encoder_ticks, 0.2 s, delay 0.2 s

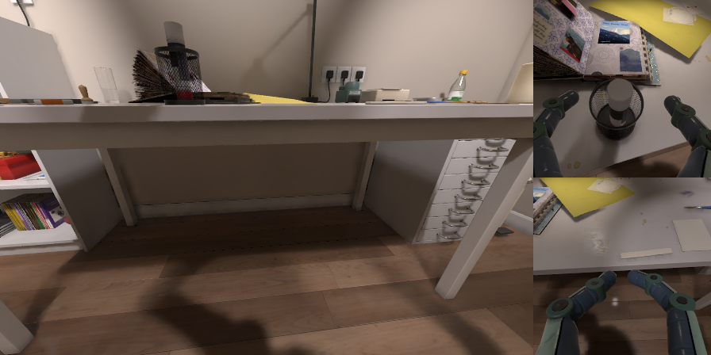R joints 105 22 -39 110 67 -90 122, 467 20 964, 61 61 -50, 71 -71 0, 7, tips 0 -9 97, 0 9 97. L joints 134 110 -58 129 -103 96 -55, 298 437 942, 76 41 -50, 47 -88 -1, 60, tips 0 35 96, 0 -35 97. Torso joints 90. Head 39 23. Camera 118 59 756, 72 58 -39, 63 -78 0
3238,2294,1605,3303,2811,1025,3435,7,0,-9,97,0,9,97,3575,3297,1385,3510,879,3139,1427,60,0,35,96,0,-35,97,90,2489,2309

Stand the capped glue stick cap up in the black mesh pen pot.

3238,2294,1605,3303,2811,1025,3435,7,0,-10,96,0,9,97,3579,3194,1511,3451,902,3282,1420,60,0,35,96,0,-36,96,90,2489,2308
